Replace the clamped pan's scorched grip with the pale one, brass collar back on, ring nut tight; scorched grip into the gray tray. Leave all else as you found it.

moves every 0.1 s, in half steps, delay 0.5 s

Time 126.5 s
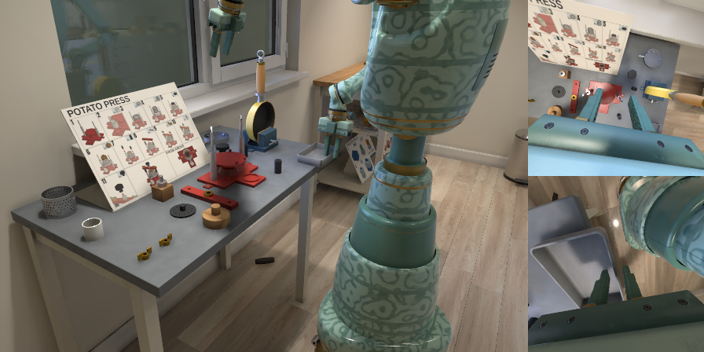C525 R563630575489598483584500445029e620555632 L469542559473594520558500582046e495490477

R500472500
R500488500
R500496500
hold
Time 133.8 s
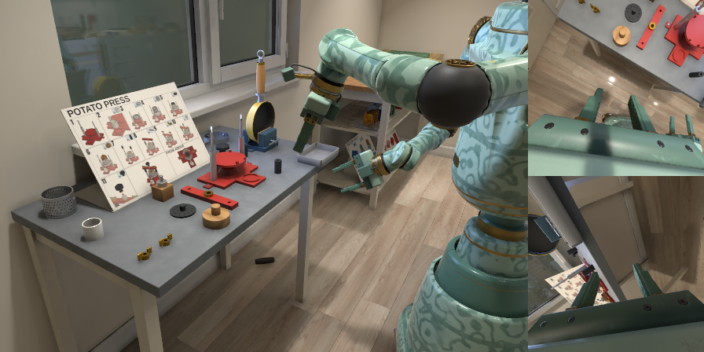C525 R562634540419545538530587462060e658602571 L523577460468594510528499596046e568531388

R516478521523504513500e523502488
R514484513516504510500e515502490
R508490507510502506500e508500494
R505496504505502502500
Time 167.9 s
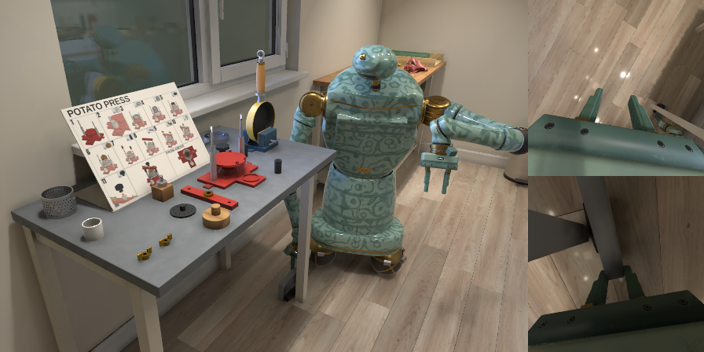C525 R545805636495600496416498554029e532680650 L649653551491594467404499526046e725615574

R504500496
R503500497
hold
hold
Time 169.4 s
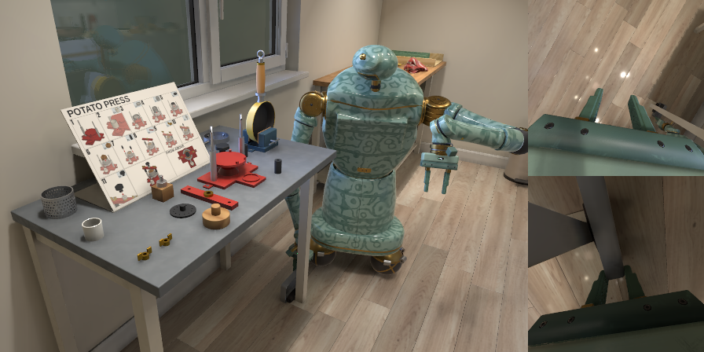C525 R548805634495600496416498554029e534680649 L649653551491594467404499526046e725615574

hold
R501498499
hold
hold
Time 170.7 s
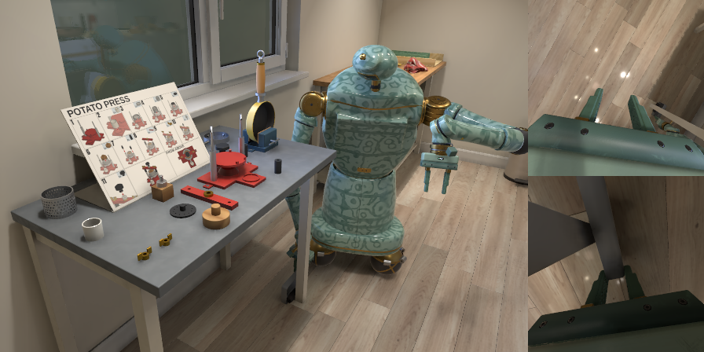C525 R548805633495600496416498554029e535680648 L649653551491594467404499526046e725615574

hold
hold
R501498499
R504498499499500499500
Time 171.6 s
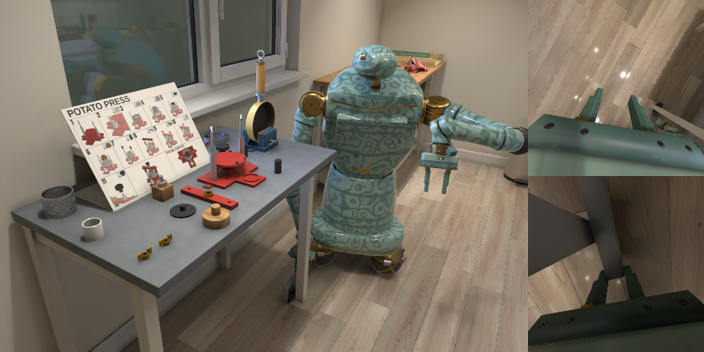C525 R550805632496600496416498554029e536681648 L649653550491594467404499526046e725615574

R489494508490500487500
R487492510489500486500
R489492508489500486500
R490494507490500487500
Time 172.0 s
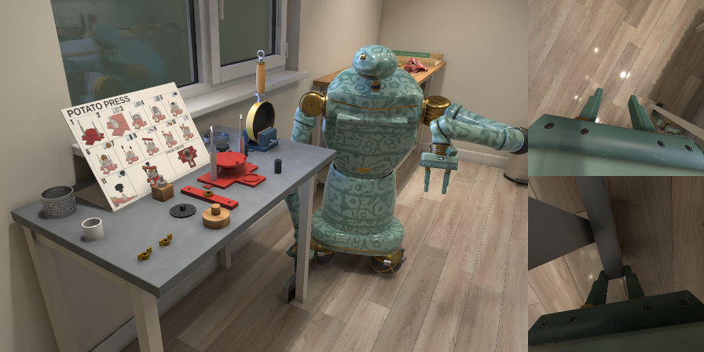C525 R549804633503600491416507554029e532680650 L649653551491594467404499526046e725615574

R490496507493500490500
R493496507494500491500
R494496506494500494500
R494496503
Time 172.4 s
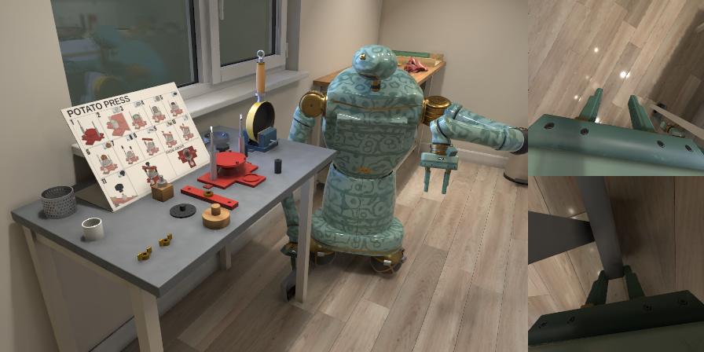C525 R546803635514598484417520553029e527679655 L649653551491594467404499526046e725615574

hold
hold
hold
hold
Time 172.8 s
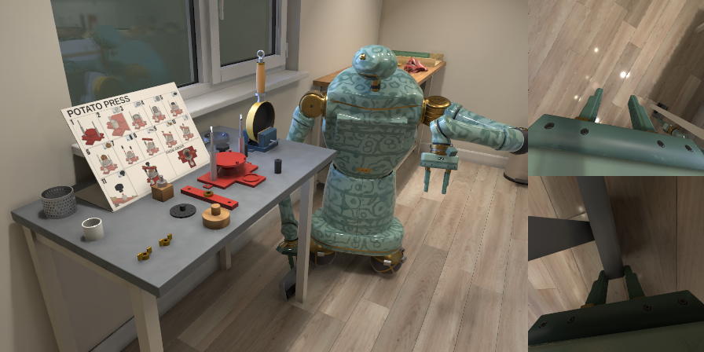C525 R545803636519596481419526552029e526678658 L649653551491594467403499526046e725615574

hold
R501500499
hold
R500498497
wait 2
R497496506497500497500
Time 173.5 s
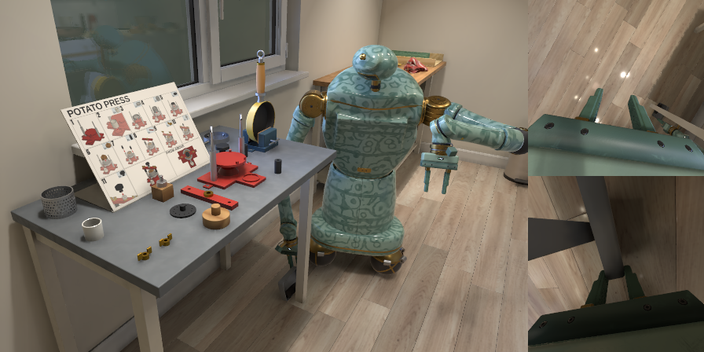C525 R545803637519596481419527552029e526678659 L649653551491594467404499526046e725615574

R493492510496500493500
R486486514493500490500
R484482518490500487500
R483476525489500483500
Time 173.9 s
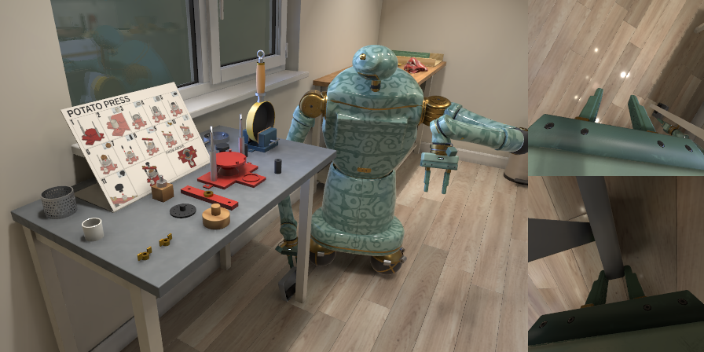C525 R545803636519596481419527552029e526678659 L649653551491594467404499526046e725615574

R485468528488500481500
R490460532486502480500
R492452535486502480500
R495450535488502481500
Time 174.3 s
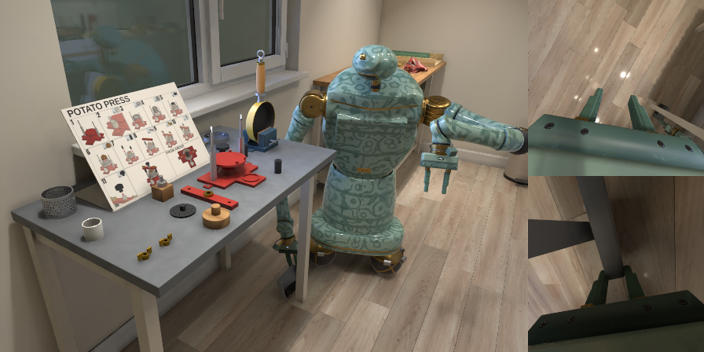C525 R542800639526594477421535550029e523677663 L649653550491594467404499526046e725615574

R497454531486502483500
R498462527488502484500
R498468521490502487500
R498476516494502491500
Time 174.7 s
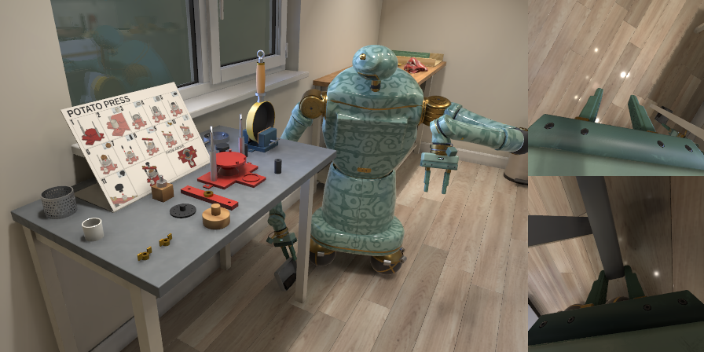C525 R540792646539586468428550547029e517672673 L649653551491594467404499526046e725615574

R498482513496502493500
R500490506
hold
R501498501
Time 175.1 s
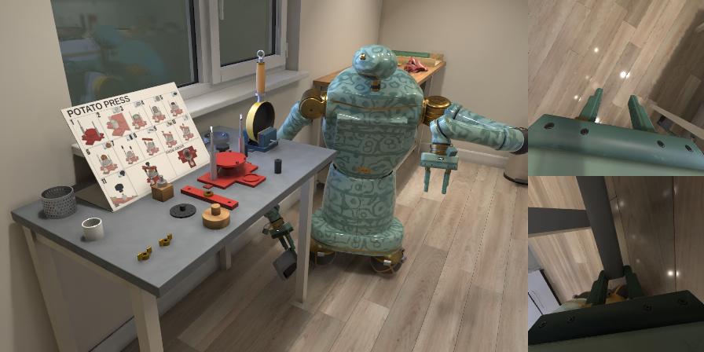C525 R539783652549578461435562544029e513668680 L649653551491594467403499526046e725615574

hold
B500500499
B499504492
B499512478
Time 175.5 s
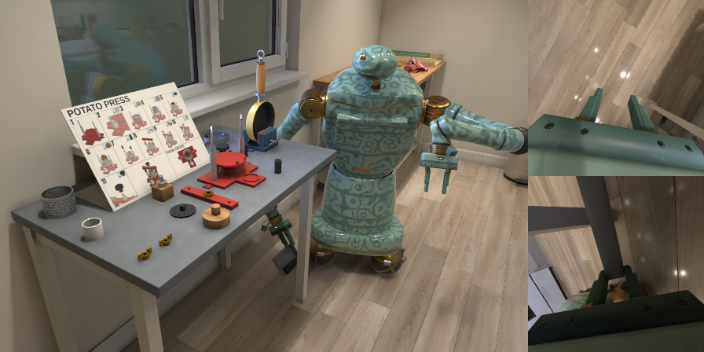C525 R539781654550576460437564544029e512667681 L649653551491594467404499526046e725615574

R500498500 B499520462
B498527449
B497532439
B498535432
B498537430
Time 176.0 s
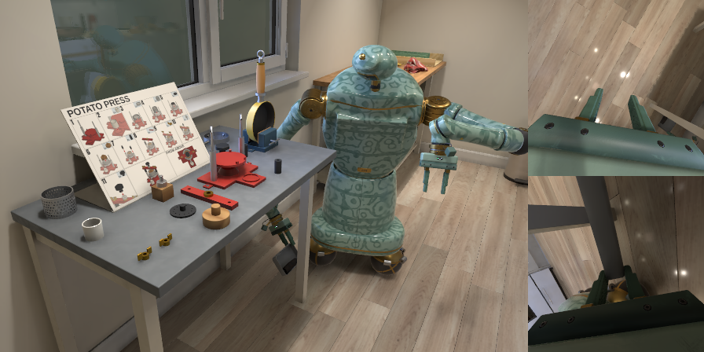C525 R540781656549576458438564545029e514667685 L647653550490594468404500529046e723615571

B498536431
B498533437
B498529445
B498521459
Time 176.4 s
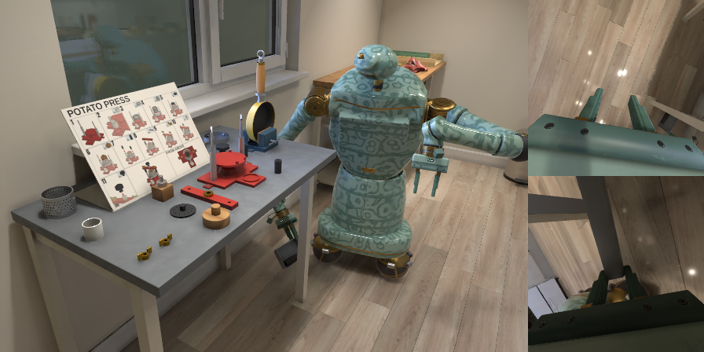C525 R548781669541576450447564555029e527667702 L634653546484594470411499545046e713615553

B499513474
B499506489
B500506494
B501512491
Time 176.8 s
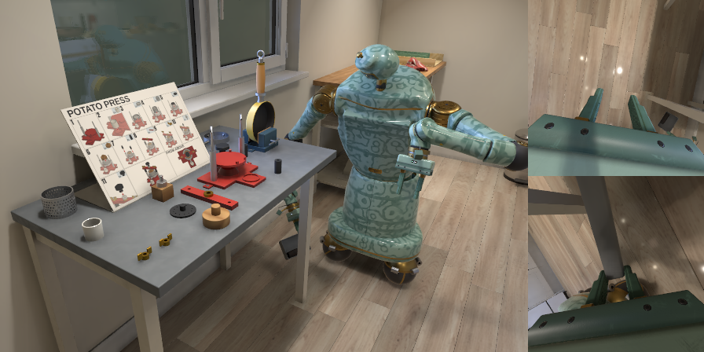C525 R559781681531576443459564564029e544667717 L620654544479594474421499561046e699615536

B502520484
B503528478
B504535472
B505542466
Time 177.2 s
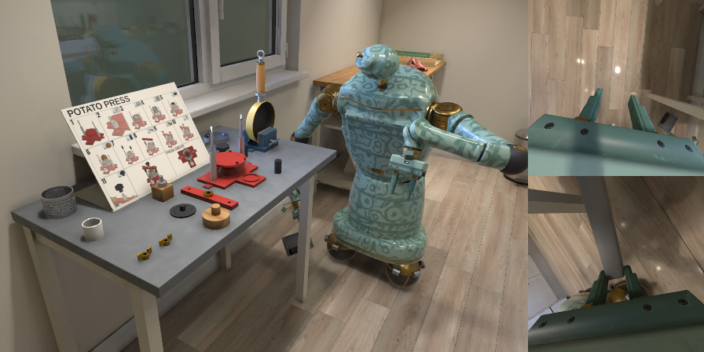C525 R563781684528576442462564567029e549667720 L616653543477594475425500566046e695615532

B506549460
B507554455
B508560451
B509564448
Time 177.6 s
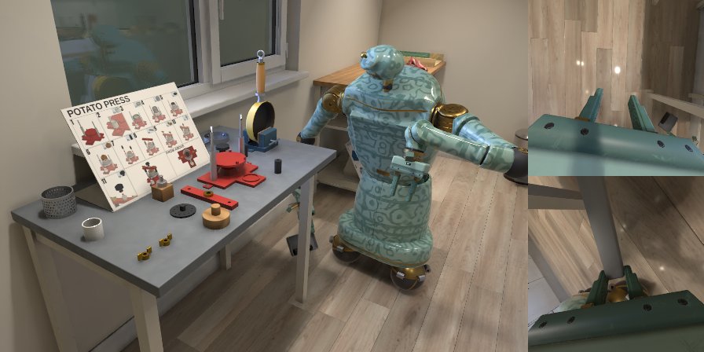C525 R572781681523576440467564569029e560667719 L615653537476594476430500571046e694615522

B509567445
B510569443
B510571442
B510571443
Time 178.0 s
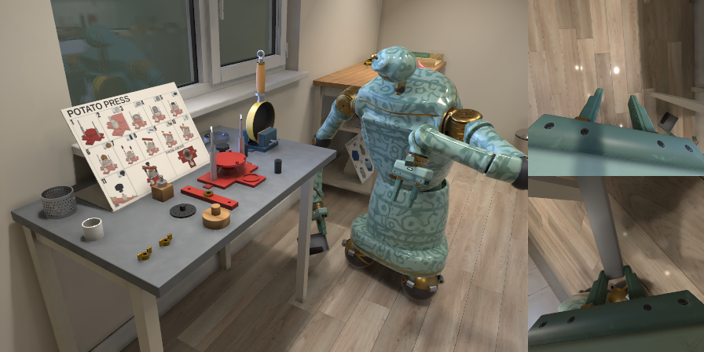C525 R587781676516576437476564573029e582667714 L613653528473594479439500579046e688615501

B510571442
B509568444
B509566445
B509563449
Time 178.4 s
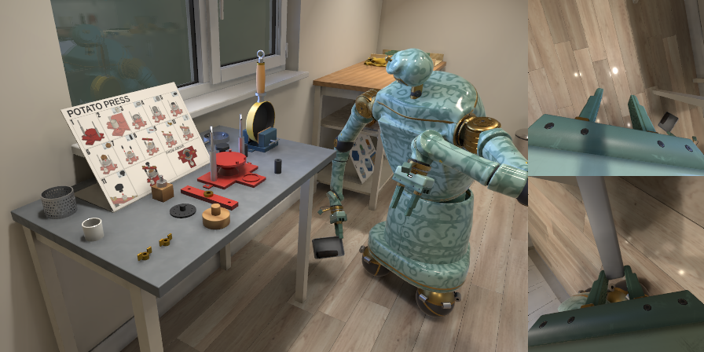C525 R607781665505576436488564576029e608667704 L607653515470594484453500588046e677615476

B508559452
B507554456
B506547462
B505541466
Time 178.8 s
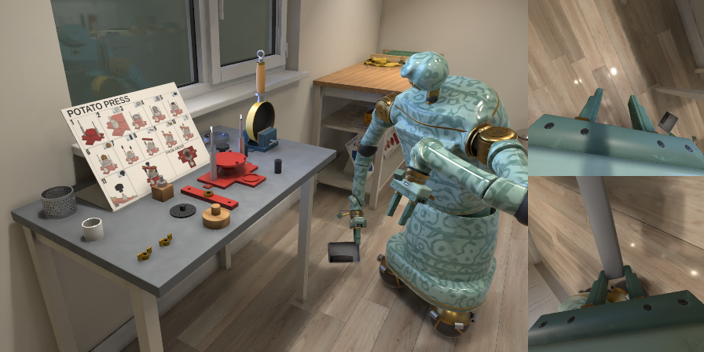C525 R627781650493576436503564576029e633667690 L599653502467594490470499595046e662615453

B503534472
B502527479
B502519485
B501510491
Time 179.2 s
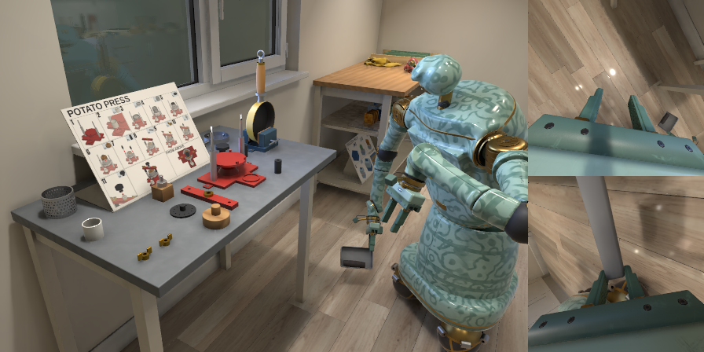C525 R638781638485576437512564576029e650667676 L591653494467594495482499598046e647615437

hold
hold
hold
hold
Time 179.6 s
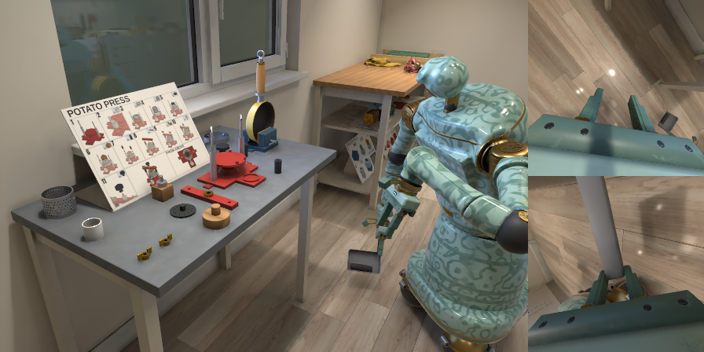C525 R643781632481577438517564575029e658667667 L588653491466594497488499599046e639615430

R500494500 L502494499
R498488501e506490500 L502486499e503490501
R498480501e510482498 L503478501e506482504
R497472499499500503500e512476497 L503470501e509474505
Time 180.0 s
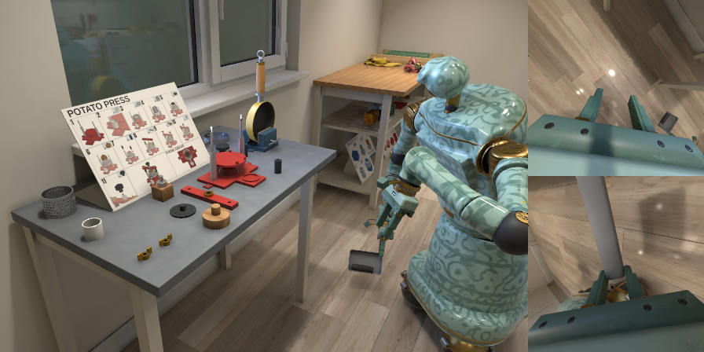C525 R643781631481576438517564575029e659667667 L588653491466594497488499599046e638615430

R497466499e513468499 L500464500501500502500e511466506
R498458501e512460504 L500458500e513460505
R498450501e515454509 L503450501e511454506
R500448500e516452513 L503448501e509454507
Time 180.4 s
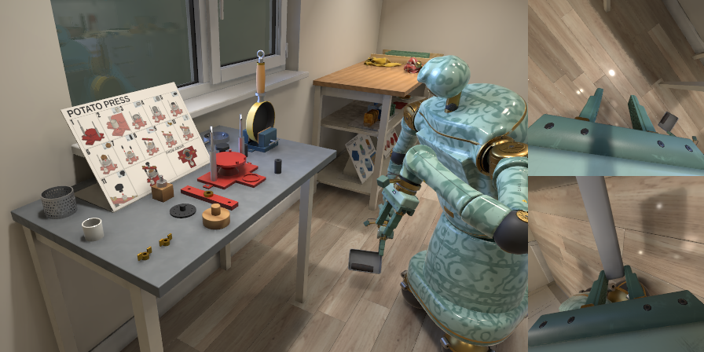C525 R643779631481576438517564575029e660664667 L588651491466594497488499599046e639613430

R499452498e514456507 L502454499498500501500e511456506
R500460500e511462500 L502460499e514460507
R498460501499500503500e510464498 L502460499e514460507
R500458500e509460501 L502458499e513458505
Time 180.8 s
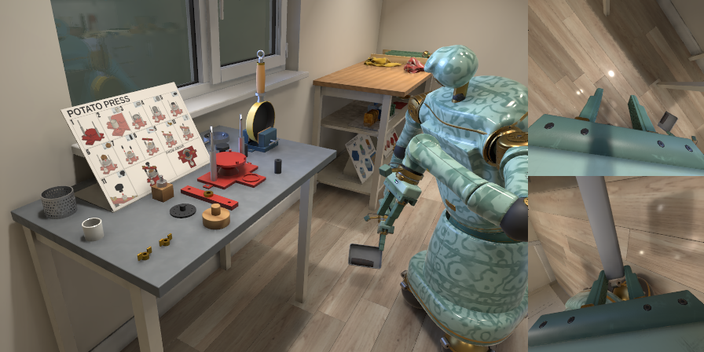C525 R642770631481576438516565575029e662656668 L588642492465594497488499599046e641605431

R500456500e510458503 L500456500e513456505
R500458500e511460500 L501458502e514458507
R500458500e511460500 L503458501e514458507
R502458499e511460500 L502458499e513458505
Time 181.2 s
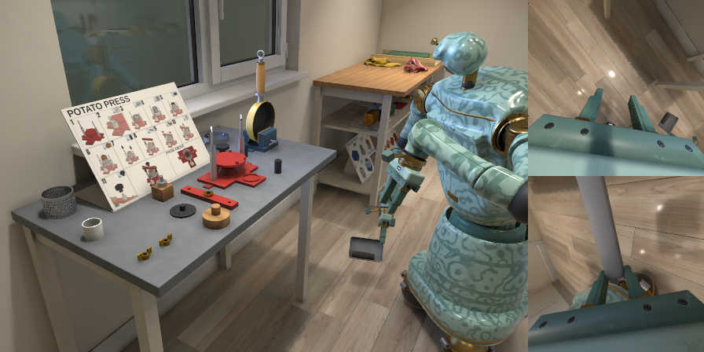C525 R642761631480576438516565574029e665648669 L588632491465594496488500599046e644595433

R500460500e510462498 L500460500e513458505
R500458500e509460501 L500458500e511456506
R500456500e510458503 L502456499e511458506
R500458500e509460501 L503458501e511460506
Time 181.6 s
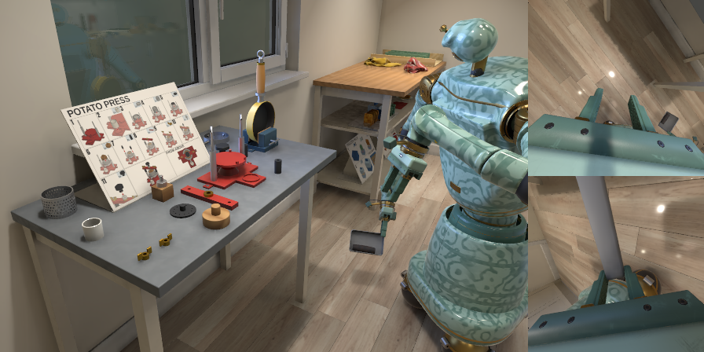C525 R642752631480576438516565574029e667639669 L588623492465594496489500599046e646586434

R500460500e508462499 L500460500e511458506
R500462500e509464494 L500464500e511460506
R502458499e510462498 L500460500e511458506
R502458499e508460499 L502460499e511458506
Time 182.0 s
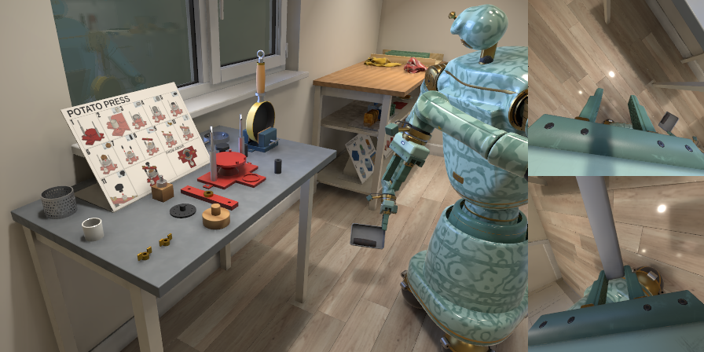C525 R642743631480576438516565574029e668630670 L588614491465594496488500599046e649577436

R501460502e507462497 L502460499e511458506
R500458500500500500500e508462499 L501460502e509458507
R500458500e508460499 L500458500e509458507
R500458500e508460499 L502458499e509458507
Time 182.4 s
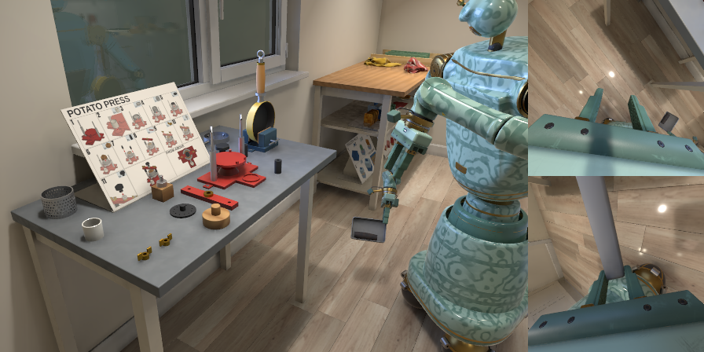C525 R642735631480576438516565574029e670622669 L588606492465594496488500599046e651568437

R502458499e508460499 L500458500e509458507
R503458501e508460499 L500460500e509458507
R501460502e509462496 L502462499e509458507
R500460500e507464495 L502462499e509458507
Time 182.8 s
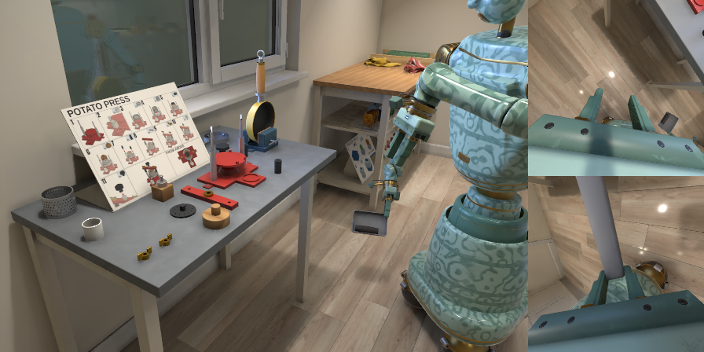C525 R642725631480576438516565574029e672614669 L588596491465594496488500599046e653559439

R502460499e507462495 L500460500e507458508
R502458499e507460497 L500458500e507458508
R502458499500500500500e507462497 L500460500e507458508
R502458499e507460497 L500460500502500499500e507456508
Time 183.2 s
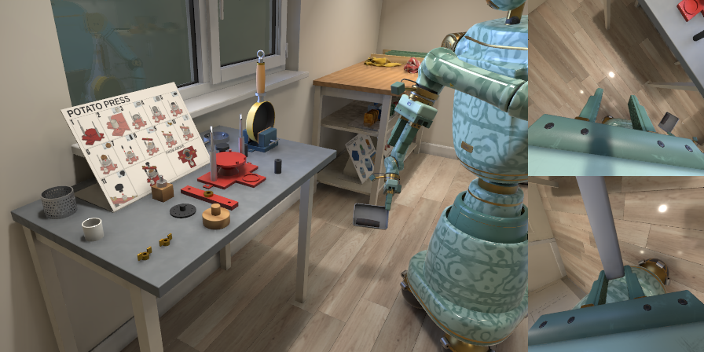C525 R642716632480576438516565575029e673606668 L588588491465594496488500599046e655549440

R503460501e508464493 L500462500e507458506
R503466501500500500500e505468485 L500468500500500500500e507460506
R501474502e502474480 L503476501e507466506
R499482498e501484487 L502484499e504478505
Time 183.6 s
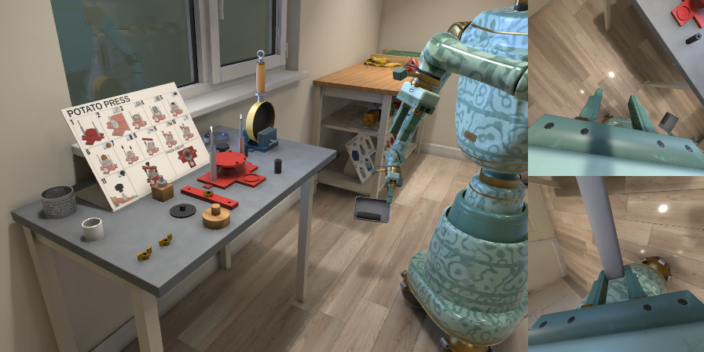C525 R642709631481576438516565575029e675597667 L588580491465594496488500599046e657540442

R500490500e503492497 L499490498500500500500
Re503498503 L500496500
R501498502
hold
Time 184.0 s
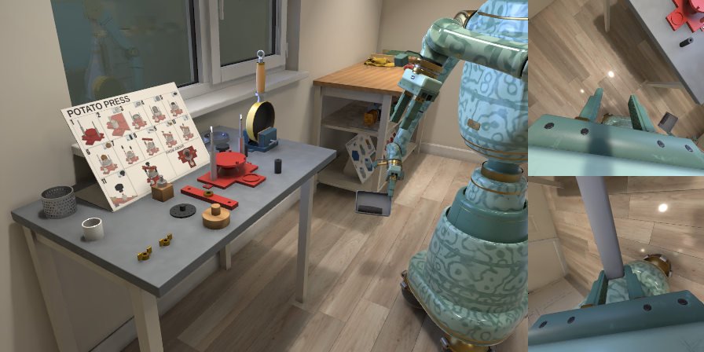C525 R643702632481576438517565575029e675590664 L588574492466594497488499599046e658532443

hold
hold
B500502499
B502506496
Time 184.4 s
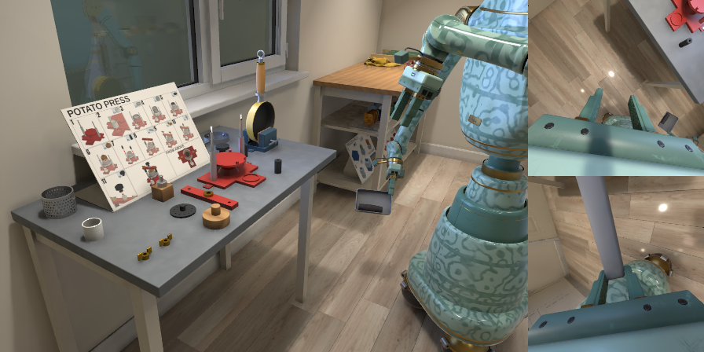C525 R643701632481576438517564575029e676590664 L588573492466594497489499599046e658531443

B504513492
B506520487
B508526483
B510532479
B511538476
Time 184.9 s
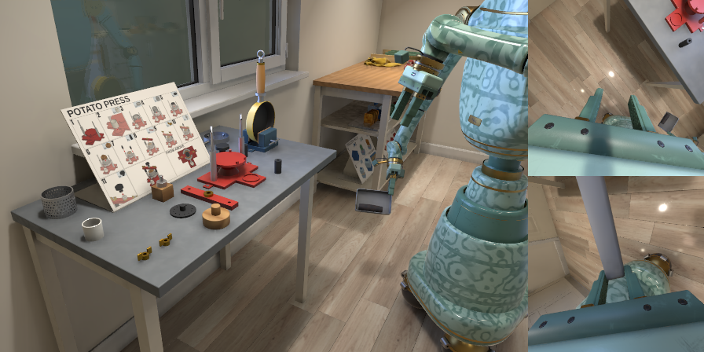C525 R643701631481576438517564575029e676590663 L588573491466594497489500599046e658531442

B513543472
B515549469
L499500498 B517554466
B519558463
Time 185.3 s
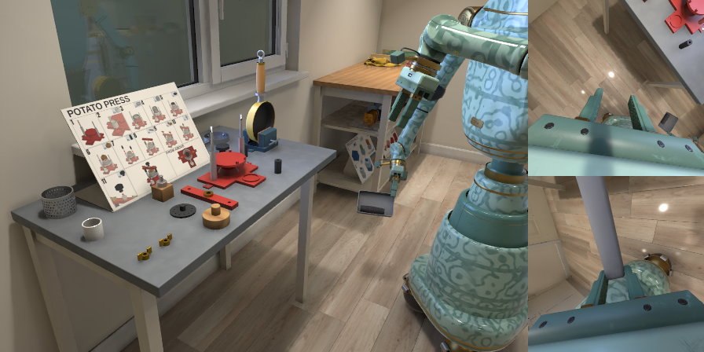C525 R645701623478576439521564574029e679590653 L582573486466594498494500600046e650531434

B520561461
B520563459
B521566457
B522569456
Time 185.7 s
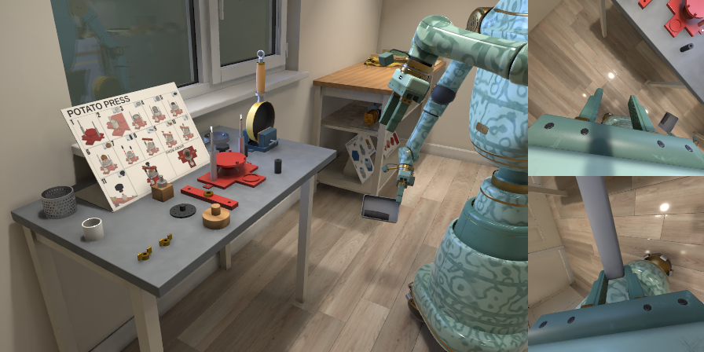C525 R647701610473576441526564572029e684590634 L574573478466594501502500600046e635531419

B523569455
B523569455
B523570455
B522568457
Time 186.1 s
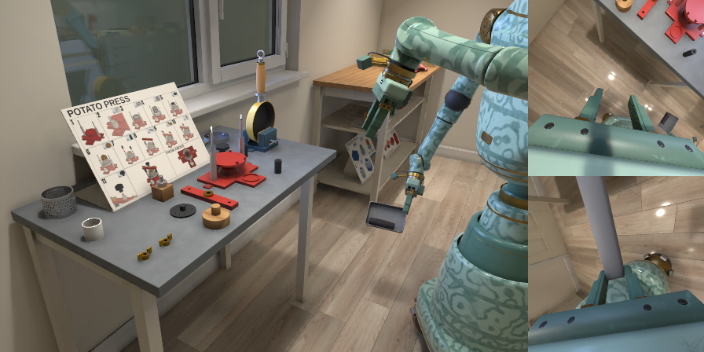C525 R647701590466576445535564568029e687590609 L559573468466594505514499599046e612531401

B521566458
B521564459
B520562460
B518558463
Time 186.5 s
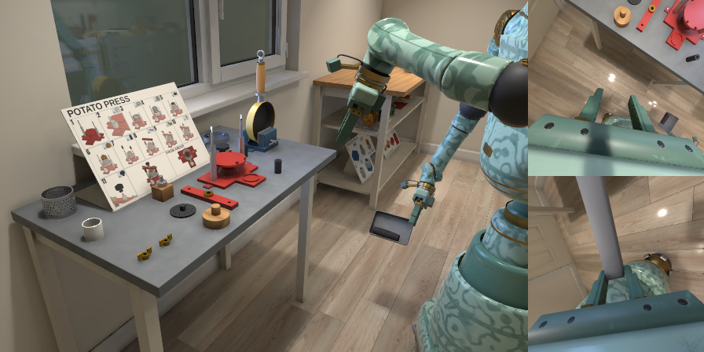C525 R645701567459576450544564563029e688590581 L541573458467594510527499596046e585531385

B517554465
B516549468
B514544472
B512538476
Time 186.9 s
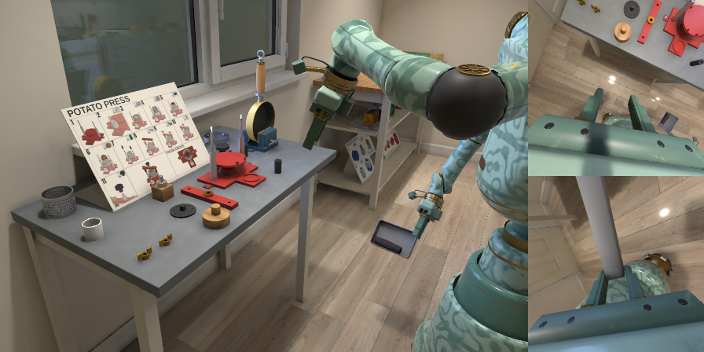C525 R640701546453576456551564557029e684590555 L524573451469594514539499592046e558531374

B510533479
B508527483
B506520487
B503513492
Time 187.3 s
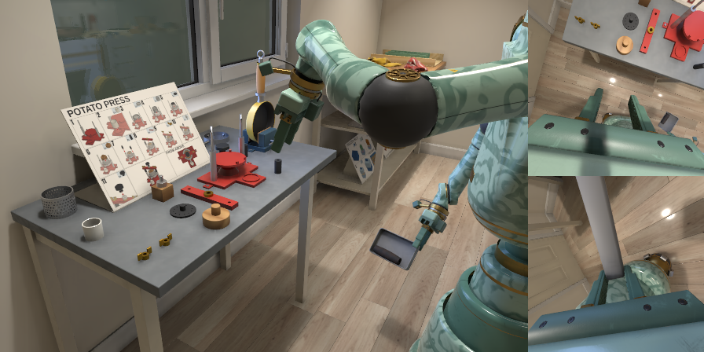C525 R635701530449577461557564551029e680590536 L509573447470594517548499588046e536531367

B501507496
hold
hold
hold
